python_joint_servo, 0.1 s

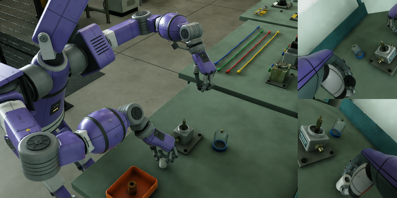R joints 120 27 -97 108 -127 66 -113, 531 26 40, 0 0 -100, 92 39 0, 20, tips 15 28 124, 24 63 126, 6 63 125, -10 40 63. L joints -29 102 68 100 101 -60 -5, 524 355 152, 0 0 -100, -90 44 1, 24, tips 15 -26 124, 24 -65 126, 6 -65 125, -10 -43 55. Torso joints 373. Base. Camera 865 -574 780, -44 69 -58, 85 53 -3
right.servo_j([2.092, 0.465, -1.685, 1.880, -2.212, 1.156, -1.965])
right.gripper.move(0.020)
right.move_thumb(0.015, 0.028, 0.124)
right.move_index(0.024, 0.063, 0.126)
right.move_middle(0.006, 0.063, 0.125)
right.move_ring(-0.010, 0.040, 0.063)
left.servo_j([-0.505, 1.782, 1.181, 1.750, 1.756, -1.043, -0.095])
left.gripper.move(0.024)
left.move_thumb(0.015, -0.026, 0.124)
left.move_index(0.024, -0.065, 0.126)
left.move_middle(0.006, -0.065, 0.125)
left.move_ring(-0.010, -0.043, 0.055)
torso.move(0.373)
base.move(0.000, 0.000, 0.000)

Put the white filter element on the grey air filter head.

right.servo_j([2.121, 0.468, -1.665, 1.886, -2.172, 1.176, -1.980])
right.gripper.move(0.005)
right.move_thumb(0.016, 0.038, 0.122)
right.move_index(0.022, 0.056, 0.124)
right.move_middle(0.006, 0.059, 0.123)
right.move_ring(-0.010, 0.040, 0.061)
left.gripper.move(0.009)
left.move_thumb(0.017, -0.045, 0.119)
left.move_index(0.023, -0.053, 0.122)
left.move_middle(0.006, -0.059, 0.123)
